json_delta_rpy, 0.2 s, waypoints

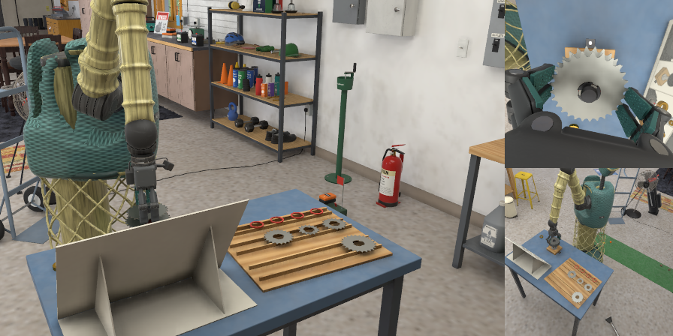R 339 -559 129, 0 0 -100, 41 -91 0, 109. Base. Camera 772 -1744 716, -11 93 -35, 99 12 1

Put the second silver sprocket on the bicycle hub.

{"arm": {"position": {"x": -0.8, "y": 0.6, "z": -3.4}, "rotation": {"roll": 0.0, "pitch": 0.0, "yaw": -0.6}, "grip": 0.88}, "base": {"forward": 0.1, "left": 0.0, "turn_left": 0.0}}
